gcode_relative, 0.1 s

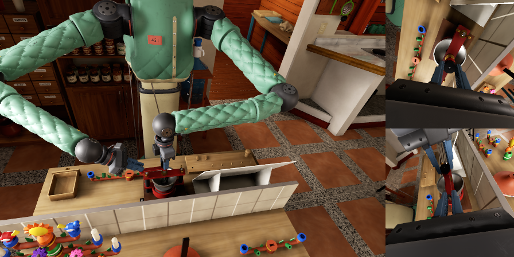R 635 -154 255, 0 82 -57, 100 0 0, 10. L 632 -56 258, 0 0 -100, 97 22 0, 27. Base. Camera 1236 -127 975, -73 21 -65, 21 97 9

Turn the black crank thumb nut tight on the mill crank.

T2 G91 G1 X-0.4 Y-0.5 Z-0.1 A-0.1 B0.1 C-11.4 S17.0
